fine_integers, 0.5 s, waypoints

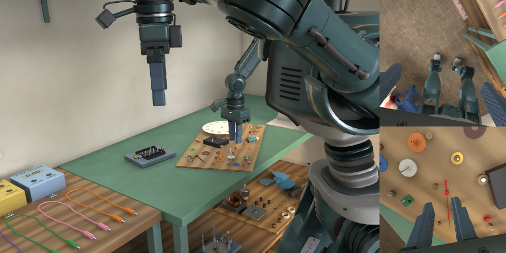R 168 -501 62, 1 0 -100, 54 -84 0, 25. L 392 141 410, 0 0 -100, 0 -100 0, 110. Base. Camera 352 837 571, -1 -95 -32, -100 3 -5
16776,-50115,6238,30108,8913,153,2480,39202,14056,40981,31413,3,-6,11000,0,0,0

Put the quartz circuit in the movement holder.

15912,-48220,7469,24542,19574,55,2386,39200,14045,41020,31411,-3,2,11000,37,39,0
